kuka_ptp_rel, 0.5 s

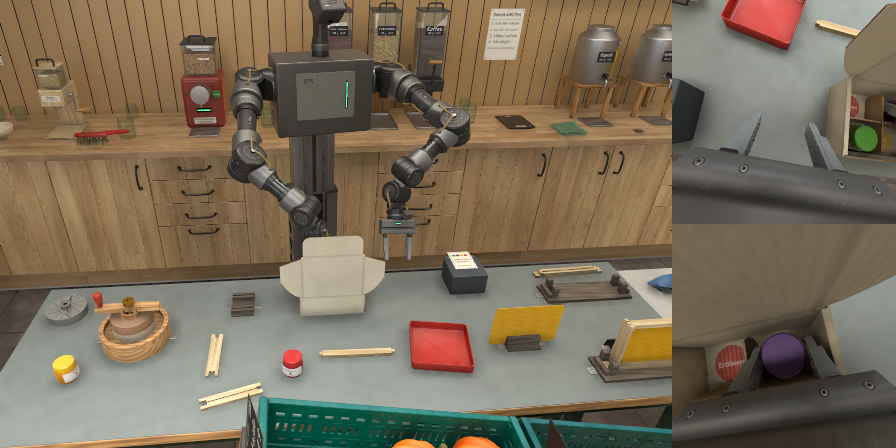R joints 70 14 -112 68 -43 -35 -31, 646 -162 905, 50 -8 -86, -16 -99 0, 56. L joints 79 21 -111 91 -45 -36 -41, 610 119 989, 50 -11 -86, -22 -98 0, 62. Torso joints 937. Base. Camera 1848 -440 1910, -83 23 -51, 26 96 1

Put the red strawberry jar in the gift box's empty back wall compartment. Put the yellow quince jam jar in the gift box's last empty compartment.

R: PTP_REL {A1 2.53, A2 0.70, A3 -0.59, A4 3.42, A5 -2.60, A6 -0.01, A7 3.23}
R: GRIP(62.2)
L: PTP_REL {A1 0.07, A2 0.03, A3 0.03, A4 0.09, A5 -0.10, A6 0.00, A7 0.08}
